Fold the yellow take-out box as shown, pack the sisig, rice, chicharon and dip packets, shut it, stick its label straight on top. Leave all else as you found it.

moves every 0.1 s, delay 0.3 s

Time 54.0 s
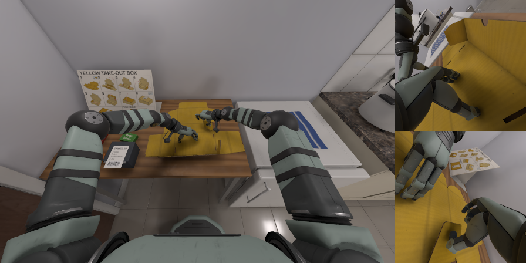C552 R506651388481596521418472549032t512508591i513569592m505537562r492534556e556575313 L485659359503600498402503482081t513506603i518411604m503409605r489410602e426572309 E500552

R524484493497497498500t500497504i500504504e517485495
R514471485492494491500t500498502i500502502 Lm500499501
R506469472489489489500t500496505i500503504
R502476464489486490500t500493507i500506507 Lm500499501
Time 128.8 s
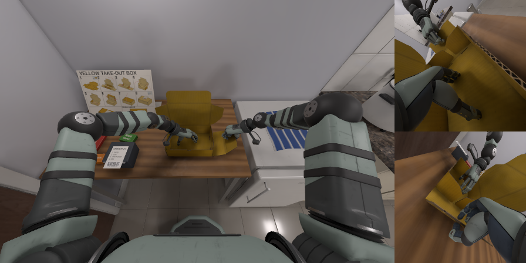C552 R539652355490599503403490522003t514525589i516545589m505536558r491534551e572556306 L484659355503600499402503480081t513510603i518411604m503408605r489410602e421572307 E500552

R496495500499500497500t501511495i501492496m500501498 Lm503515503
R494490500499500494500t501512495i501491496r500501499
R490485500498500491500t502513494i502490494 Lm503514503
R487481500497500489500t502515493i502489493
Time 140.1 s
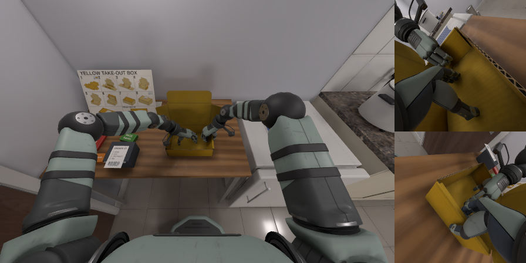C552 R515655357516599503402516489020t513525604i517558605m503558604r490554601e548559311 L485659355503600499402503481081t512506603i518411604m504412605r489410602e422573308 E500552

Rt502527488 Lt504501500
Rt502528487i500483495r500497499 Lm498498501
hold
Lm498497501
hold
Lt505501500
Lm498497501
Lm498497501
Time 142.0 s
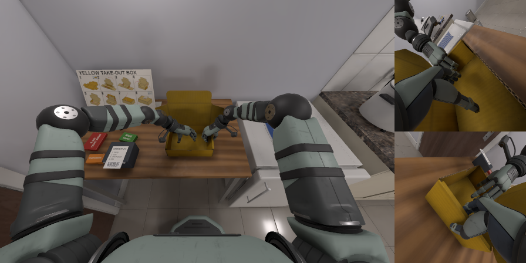C552 R516655356507600501401507488017t513527603i517557605m504557604r490554601e553561310 L485647351505600499401505485070t513498606i518417606m503415606r490416602e417564304 E500552

R501502498500500507500 L540494490518510487500t500496499i500511500m500511500r500511500
R501501498500500506500i500482494m500491497r501496499 L538495491517510488500t500492500i500511500m500511500r500511500
R500500498500500502500t502519491i499484494m500492498r500498500 L522497494510506492500t500490500i500511500m500511500r500511500
R499500498500500497500 L507499497t500489500i500511500m500511500r500511500
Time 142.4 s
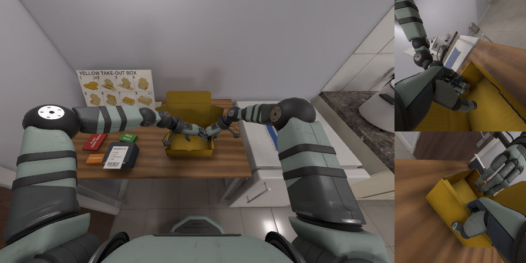C552 R516655356497600499401497489007t512533601i518553604m504553603r489552601e559565311 L501637346524595518403524502051t513494605i518431606m503430605r490431602e415565303 E500552

R498501498501500495500 L500499498501500499500t500490500i500506500m500505500r500505500
R499501499501500495500t502521490i499482493m501491497r500498500 Lt500490500i500505500m500506500r500504500
Lt500496499i500504499m500503499r500502500
R500502499 Lt501486496i499510497m500507498
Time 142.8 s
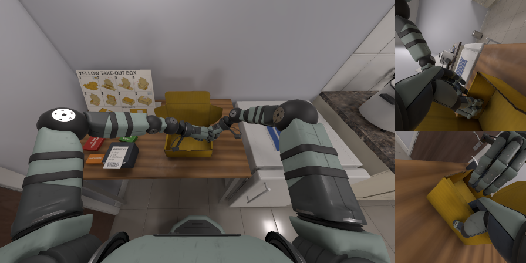C552 R516655356496600500401496489003t512535601i517551604m503550604r489550601e558564311 L510636344535589528406533513026t513483605i518445606m503443606r490444602e416567304 E500552

R500502499500500499500t503523488r501497499 Lt500498500i499500500m500501500
Lt500496499i500501500m500501500
Lt501489496i500505498m500503499
Lt499502501i500497501m500499501
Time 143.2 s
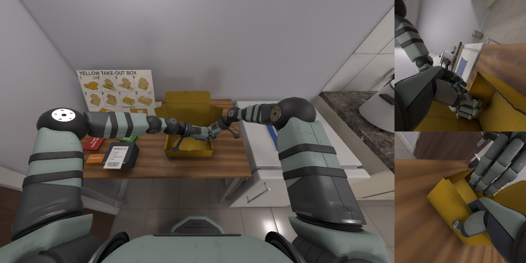C552 R516655356500600500401500489003t512534602i517550604m504550604r489550601e556563311 L510636344535589528406533513008t513471603i517452604m503449604r490447602e416567304 E500552

hold
L501500499
Lm500499500
L501501500t500501500
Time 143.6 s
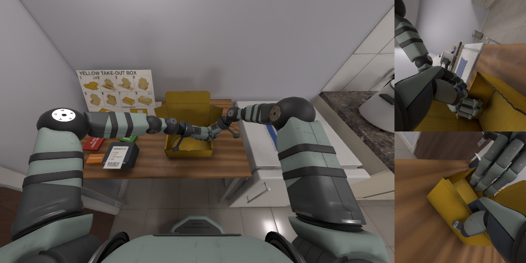C552 R516655356500600500401500489003t512534602i517550604m504550604r490549601e556563311 L509636344535589528406533513005t513468603i517451605m503449605r490447602e416567304 E500552

hold
L500500499
Rt503523489m500492496r500497499
Lt504499500i501496500m500499500
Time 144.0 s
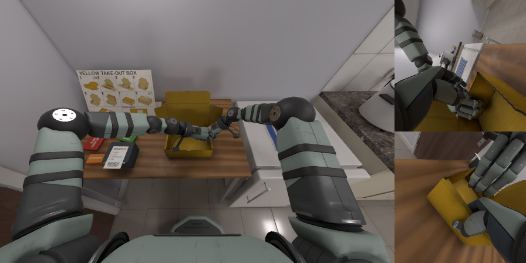C552 R516655356500600500401500489003t512534602i517550604m504550604r490549601e556563311 L510637344535589528406533513013t512473604i517448606m503448605r490447602e417567305 E500552

Lt523489497i501483501m500490503r500496501
R501502499 Lt538474487i503456493m500463503r498477503
Lt538460474i504445483m500440492r497451495
Lt518454465i504455479m501443483r496443483
Lt498462469i502476484m501459477r498457479
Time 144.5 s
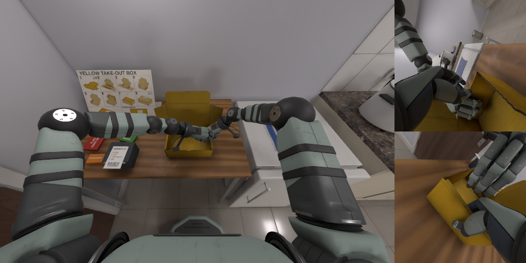C552 R516655356500600500401500489003t512534602i517550604m504550604r490549601e556563311 L510637344535589528406533513020t534464602i519428606m503434609r489440604e417567305 E500552

Lt493478481i501491492r499481486
Lt495493494i500503502m500493494
Lt500504505i498537515m500519512r500508506
Lt497514514i496572500m500568516r502540516
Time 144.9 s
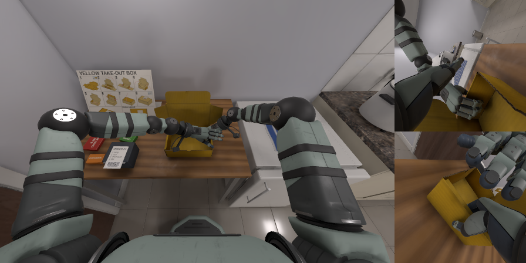C552 R516655356500600500401500489003t512534602i517550604m504550604r490549601e556563311 L510637344535589528406533513027t554419567i522385587m504376591r486384588e417567305 E500552

Lt488522519i496571469m501590483r505577498
Lt478523516i497542455m501569452r506575459
Lt482515508i499512469m501529453r504543451
Rt504522489r500496498 Lt490510504r502511467
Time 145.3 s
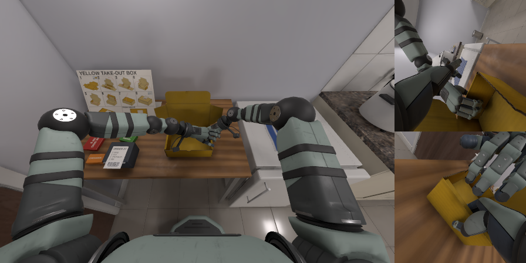C552 R516655356500600500401500489003t512534602i517550604m504550604r490549601e556563311 L510637344535589528406533513000t550424574i519440596m504418606r487408600e417567305 E500552

Lt497504501i500500495m500499493r500500491
Lt499503501m500499497r500499495
Rt502515493i501487495m500495497r500498499 L506504499r500499496
Rt502510496i501490496m500496498 L515511498500499500500t499501500m500500499
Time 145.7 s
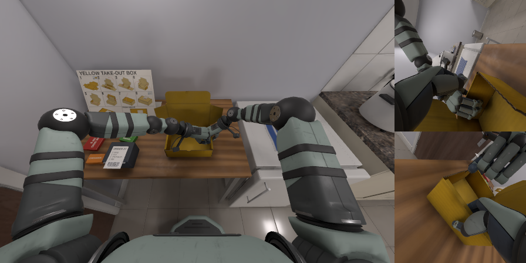C552 R516655356500600500401500489003t513534602i517550604m504550604r490549601e556563311 L510637344535589528406533513000t530444586i517465556m505467555r492469553e417567305 E500552

Rt501507498i500493498m500497499r500499499 L517515498t501501499
Rt501506499i499495499m500498500 L511514498500499500500t499500499
Rt501505499i500496499r500501500 L504512498
Rt501504499m500499500 L500510499t499500500
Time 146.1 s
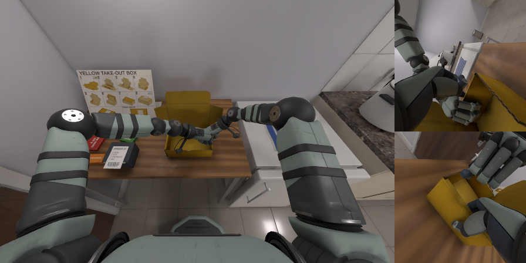C552 R516655356500600500401500489004t513533603i518550604m503550604r489549601e556563311 L515641344535589528406533512000t530445586i517465554m505466554r492468549e421570306 E500552

Ri500496499m500499499r500501501 L499509500
Rt500503499i499497499r500502501 L499508499
Rt500504499i499496499m500497499 L499511499
R500502498 L498514499t500502503
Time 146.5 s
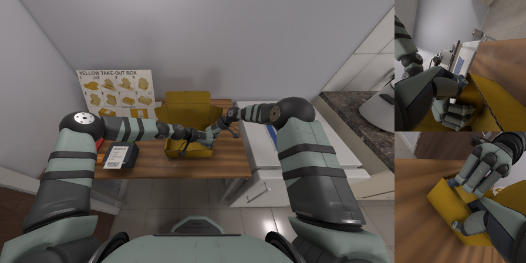C552 R516655356501600500401501489006t513532603i518551605m503550604r489550601e556563311 L516645344535589528406533512000t529444584i517465553m505466554r492468549e422573307 E500552

R499503499m500498500 L497516498
R499503499500499500500 L496518498t500504505e499513500
L496520498t500505506
R499503499 L496521498t500506508
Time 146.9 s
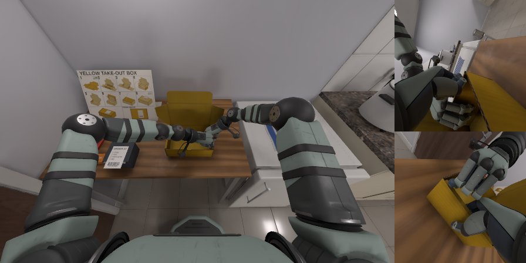C552 R516656356501600501401501489006t513531604i517550605m503549604r489551601e556563311 L515646345536589529407534512000t529441580i518464553m505466554r492468549e422575308 E500552

L496523497t500508510i499501500
R499503499500499501500 L496525497t500509511i499501499
L496526497t500510513
Lt500511514i499501499
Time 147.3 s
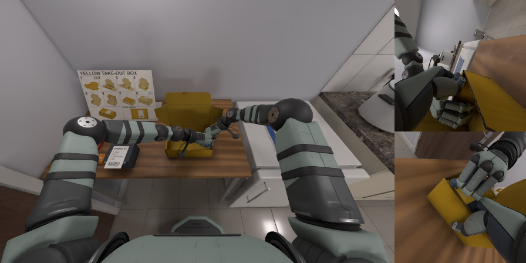C552 R516657356501600501401501488006t513531604i517550605m503549604r489551601e556564312 L515648345538588528407536512000t528439578i518464553m505466554r492468549e421577308 E500552

Lt500513516i499500498
Lt500514517
R500502500 Lt500516519i499501498
R501501501 L501501501500500500500t500518519
L501501501t500520521i499502497
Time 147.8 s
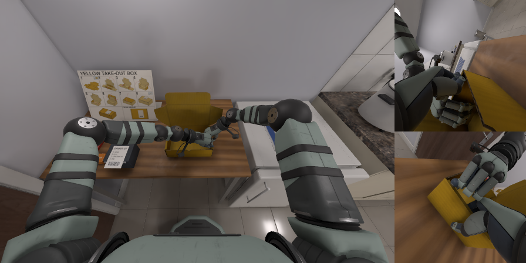C552 R516657357500600501401501487006t512530604i517549605m503549604r489551601e556565313 L514648346539588528408537512000t528438578i517462552m505466554r492468549e421578308 E500552

Lt500520517
Lt499519515
hold
Lt499515512
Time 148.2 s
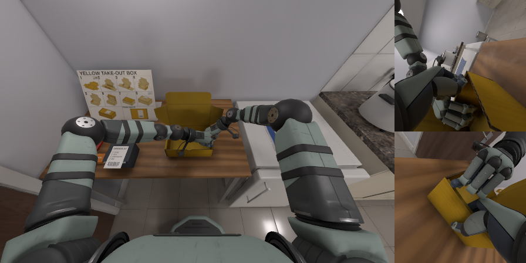C552 R516657356500600500401500487006t513530604i517549605m503549604r489551601e556565312 L515645345540588526409539511000t530442586i517463551m505466554r492468549e420577307 E500552

L499507500501499505500t498519512
L500502498502499508500t498515510
L496495498503499508500t498518511i500501499
L488488499t498514508
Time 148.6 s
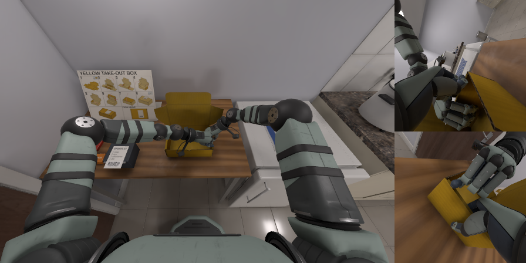C552 R516657356500600501401500487006t513531604i517550605m503549604r489551601e556565312 L515645345539588527408537512000t530444589i516464550m505466554r492468549e421576308 E500552

R500500499 L487489499t499512504i500501500
L494493498t501497496i500500502
Lt502489491
L501499499500500500500t501487491i500500501
